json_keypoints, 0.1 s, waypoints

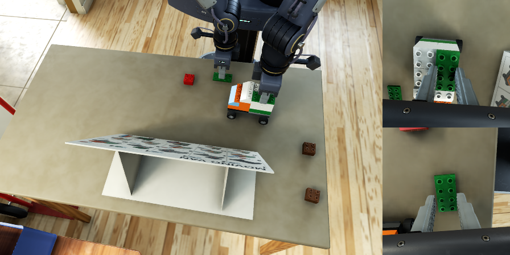R 316 32 38, 0 0 -100, -99 -14 0, 30. L 424 181 114, 0 0 -100, 99 11 0, 25. Base. Camera 899 169 773, -42 -20 -88, -33 94 -5
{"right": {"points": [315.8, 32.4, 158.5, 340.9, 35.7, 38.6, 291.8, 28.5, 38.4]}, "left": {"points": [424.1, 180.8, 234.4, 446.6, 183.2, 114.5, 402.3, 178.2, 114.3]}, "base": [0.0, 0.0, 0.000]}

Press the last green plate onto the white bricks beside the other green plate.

{"right": {"points": [315.8, 32.8, 140.5, 340.8, 35.7, 20.6, 291.8, 28.5, 20.4]}, "left": {"points": [423.4, 182.6, 236.4, 440.5, 184.5, 116.5, 407.0, 180.7, 116.4]}, "base": [0.1, -0.1, 0.000]}
